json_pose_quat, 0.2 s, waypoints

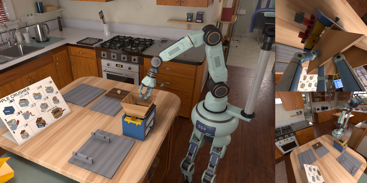R 369 -334 1119, 35 -12 -93, 91 30 30, 1, tips 0 -13 146, 6 4 146, -4 4 147. Base. Camera 1284 409 1845, -65 -57 -50, -65 76 -1
{"arm": {"position": [0.369, -0.334, 1.119], "rotation": [0.181, 0.590, 0.785, 0.057], "gripper": 0.001, "thumb": [0.000, -0.013, 0.146], "index": [0.006, 0.004, 0.146], "middle": [-0.004, 0.004, 0.147]}, "base": [0.000, 0.000, 0.000]}

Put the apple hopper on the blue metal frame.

{"arm": {"position": [0.369, -0.337, 1.119], "rotation": [0.183, 0.590, 0.784, 0.058], "gripper": 0.019, "thumb": [0.000, 0.007, 0.134], "index": [-0.018, -0.010, 0.127], "middle": [0.020, -0.012, 0.125]}}
